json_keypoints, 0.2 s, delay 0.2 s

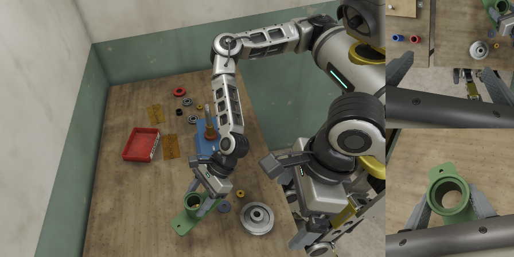R 545 93 901, 65 20 -74, 30 -95 1, 57. L 388 310 1168, 27 -7 -96, -26 -97 0, 110. Base. Camera 543 540 1648, -5 -70 -71, -97 21 -14
{"right": {"points": [467.1, 69.0, 989.1, 533.1, 129.7, 900.6, 556.4, 56.5, 901.1]}, "left": {"points": [356.5, 318.0, 1282.9, 371.7, 247.0, 1167.4, 405.0, 372.7, 1167.7]}, "base": [0.0, 0.0, 0.000]}

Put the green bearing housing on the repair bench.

{"right": {"points": [481.9, 118.4, 923.1, 557.2, 168.9, 837.8, 571.4, 104.1, 837.9]}, "left": {"points": [355.5, 318.0, 1283.3, 370.8, 246.8, 1167.9, 404.1, 372.5, 1168.1]}}
